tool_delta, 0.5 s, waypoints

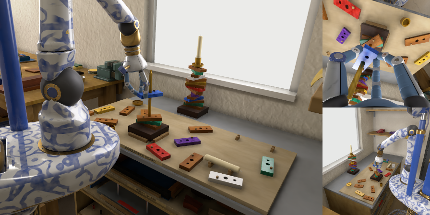R -71 302 955, 16 98 6, -60 5 80, 25, tips 0 -43 149, 7 5 147, -8 4 147. Base. Camera 499, 2 36 93, 100 -5 0

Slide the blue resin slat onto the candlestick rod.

R511505571500501500486t500520496i494486493m505488494 B500500500
